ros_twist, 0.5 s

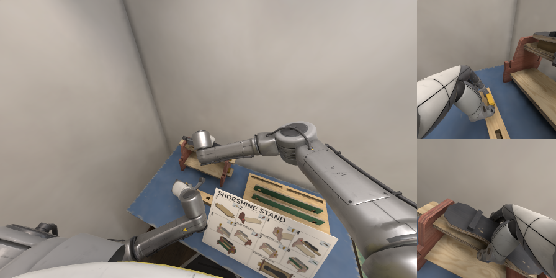R 652 150 179, 3 14 -99, 97 -23 0, 52, tips 13 16 134, 25 84 135, 6 84 135, -12 85 131. L 450 198 105, 49 -10 -87, -21 -98 0, 16, tips 15 -27 134, 16 -71 135, 7 -47 69, -11 -45 61. Base. Camera 136 18 804, 69 14 -71, 20 -98 0

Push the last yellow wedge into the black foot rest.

right_twist: {linear: {x: 0.000, y: 0.000, z: 0.000}, angular: {x: 0.00, y: 0.00, z: 0.00}}
right_gripper: {position: 0.037}
right_thumb: {thumb_x: 0.000, thumb_y: 0.000, thumb_z: 0.000}
right_index: {index_x: 0.000, index_y: 0.000, index_z: 0.000}
right_middle: {middle_x: 0.000, middle_y: 0.000, middle_z: 0.000}
right_ring: {ring_x: 0.000, ring_y: 0.000, ring_z: 0.000}
left_twist: {linear: {x: 0.023, y: 0.112, z: 0.199}, angular: {x: 0.16, y: -0.02, z: -0.05}}
left_gripper: {position: 0.001}
left_thumb: {thumb_x: 0.001, thumb_y: -0.006, thumb_z: -0.001}
left_index: {index_x: 0.001, index_y: 0.004, index_z: 0.000}
left_middle: {middle_x: 0.000, middle_y: -0.002, middle_z: -0.002}
left_ring: {ring_x: 0.000, ring_y: -0.002, ring_z: -0.002}
cmd_vel: {linear: {x: 0.000, y: 0.000}, angular: {z: 0.000}}
